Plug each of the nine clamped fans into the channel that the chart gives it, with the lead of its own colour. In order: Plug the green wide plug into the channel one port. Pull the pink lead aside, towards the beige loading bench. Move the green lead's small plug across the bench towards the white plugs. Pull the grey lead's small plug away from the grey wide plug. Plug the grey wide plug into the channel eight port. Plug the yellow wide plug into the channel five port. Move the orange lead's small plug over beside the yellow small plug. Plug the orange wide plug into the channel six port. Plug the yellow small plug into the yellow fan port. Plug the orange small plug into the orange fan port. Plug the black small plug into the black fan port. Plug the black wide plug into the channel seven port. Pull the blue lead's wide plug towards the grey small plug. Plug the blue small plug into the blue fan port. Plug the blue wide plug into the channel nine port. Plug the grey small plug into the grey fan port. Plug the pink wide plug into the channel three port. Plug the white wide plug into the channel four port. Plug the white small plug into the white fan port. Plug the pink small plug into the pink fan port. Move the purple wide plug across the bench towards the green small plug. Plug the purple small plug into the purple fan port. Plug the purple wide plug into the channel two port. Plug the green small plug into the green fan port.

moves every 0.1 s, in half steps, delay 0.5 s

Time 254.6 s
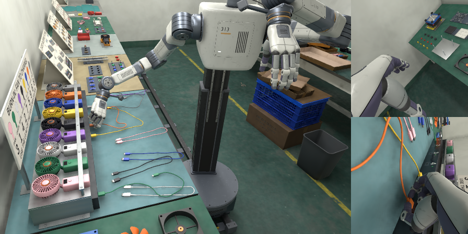C533 R409694523445581480539503408004t520533606i519560608m506545563r490543556l478542550e483633605 L574573421500600500496500600096t515512623i521394624m504394625r487393622l472396602e645554476

hold
R492500499
R500500500
R504500502
R505502502
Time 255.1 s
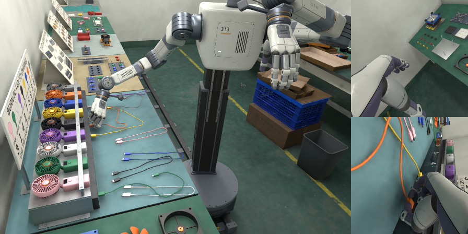C533 R409694523445581480539503408004t520533606i519560608m506545563r490543556l478542550e483633605 L574573421500600500496500600096t515512623i521394624m504394625r487393622l472396602e645554476

hold
hold
hold
hold
